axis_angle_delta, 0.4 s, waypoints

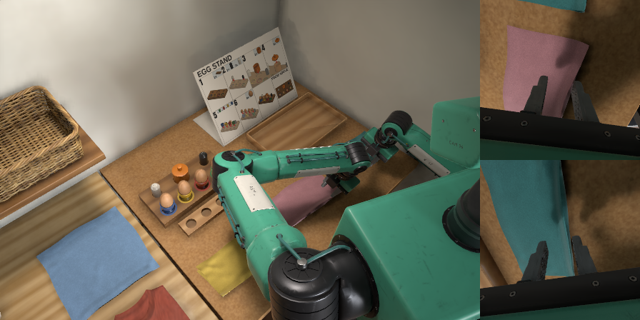R 536 -284 55, 19 8 -98, -91 -36 -20, 35. L 467 -101 51, 18 8 -98, -92 -35 -19, 34. Base. Camera -76 412 1070, 58 -21 -79, -33 -94 1

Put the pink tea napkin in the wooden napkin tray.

right position: -6.3 14.3 -1.2; rotation: -0.25 0.87 -0.42 5.5; gripper: 3.0
left position: -5.7 15.7 -0.8; rotation: -0.22 0.90 -0.38 5.6; gripper: 3.0
base: 0.0 0.0 0.0
